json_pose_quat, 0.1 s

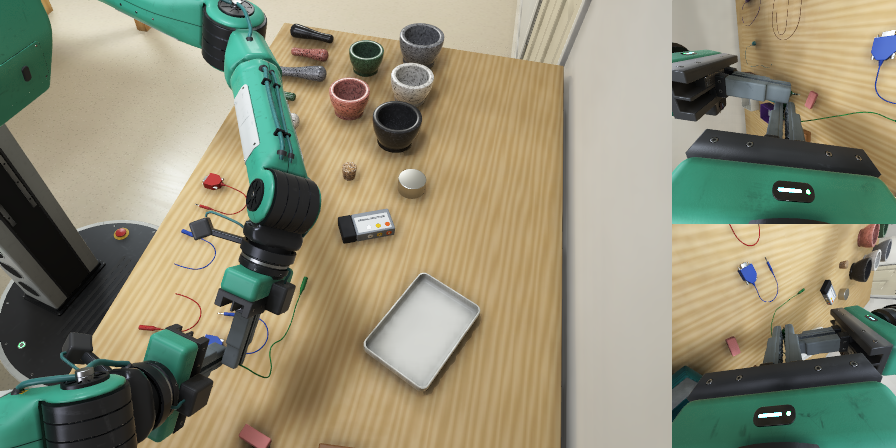R 690 -203 959, 1 68 -73, 0 73 68, 5. L 714 -191 959, -1 -74 -68, 0 68 -74, 5. Camera 943 -374 1579, -26 55 -79, 91 42 0
{"right": {"position": [0.690, -0.203, 0.959], "rotation": [0.003, 0.002, 0.930, 0.367], "gripper": 0.005}, "left": {"position": [0.714, -0.191, 0.959], "rotation": [0.003, -0.002, -0.915, 0.403], "gripper": 0.005}}

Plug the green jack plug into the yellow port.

{"right": {"position": [0.690, -0.204, 0.959], "gripper": 0.000}, "left": {"position": [0.713, -0.191, 0.959], "gripper": 0.020}}
